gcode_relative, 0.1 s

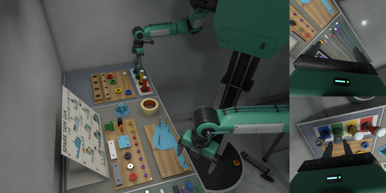R 72 -635 138, 0 0 -100, 64 77 0, 35. L 651 31 253, 0 0 -100, 0 100 0, 110. Base. Camera 1105 118 929, -62 -42 -66, -57 82 1

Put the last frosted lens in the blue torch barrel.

T1 G91 G1 X4.2 Y-17.0 Z-3.9 A0.0 B0.0 C0.0 S36.8
T2 G91 G1 X-0.4 Y0.6 Z0.2
